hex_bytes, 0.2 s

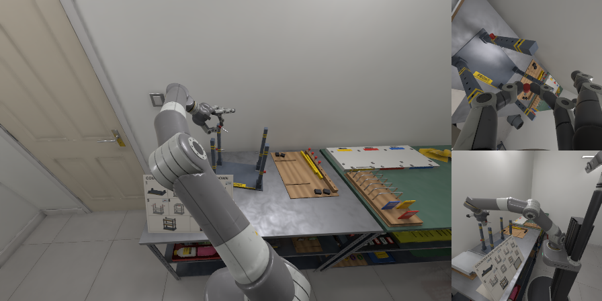R -38 430 733, 59 72 37, 54 -69 48, 9, tips 0 -18 175, 30 95 177, 0 14 177, -30 108 170. Base. Camera 807, 0 64 77, 100 0 0

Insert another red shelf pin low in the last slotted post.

92A5AD7BB84A76C606FFB800800800800800800800800800800800800800800800
